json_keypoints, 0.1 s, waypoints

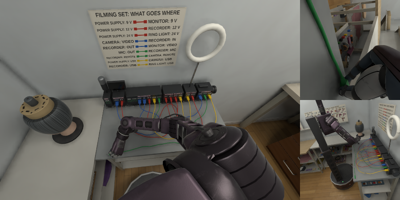R 364 22 11, 27 59 -76, -89 45 3, 1, tips 12 29 105, 13 49 106, 5 37 58, -8 34 52, -18 34 47. Base. Head -35 52. Camera 111 -45 702, 50 -35 -79, -58 -82 0
{"arm": {"points": [331.1, -48.8, 102.8, 373.3, 17.0, 11.1, 354.6, 26.5, 11.7], "thumb": [11.6, 29.4, 105.2], "index": [13.1, 49.0, 106.3], "middle": [5.4, 37.0, 57.9], "ring": [-8.5, 33.7, 52.5], "little": [-17.8, 33.6, 47.1]}, "base": [0.0, 0.0, 0.000], "head": [-0.614, 0.908]}

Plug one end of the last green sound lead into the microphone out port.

{"arm": {"points": [329.5, -52.5, 135.8, 371.3, 13.2, 44.0, 353.5, 22.3, 44.6], "thumb": [13.6, 40.5, 101.1], "index": [15.0, 37.7, 101.9], "middle": [5.4, 37.1, 54.4], "ring": [-8.4, 33.7, 49.9], "little": [-17.9, 34.1, 44.9]}, "base": [-0.2, -0.2, 0.000], "head": [-0.615, 0.908]}
